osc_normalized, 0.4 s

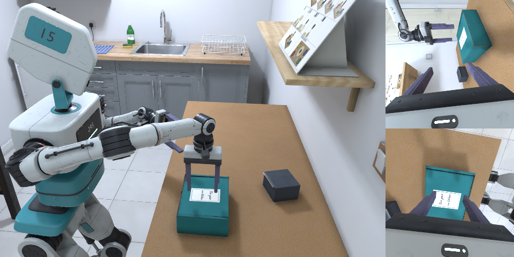R 559 -44 951, 0 -1 -100, -100 -1 0, 86. L 448 214 1001, 77 -63 -14, -16 2 -99, 110. Base. Camera 619 -949 1673, -9 88 -47, 99 11 0

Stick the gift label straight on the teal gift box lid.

[-0.175, -0.277, 0.317, 0.012, -0.001, 0.000, -0.60, 0.000, 0.000, 0.000, 0.000, 0.000, 0.000, -0.72, 0.000, 0.000, 0.000]
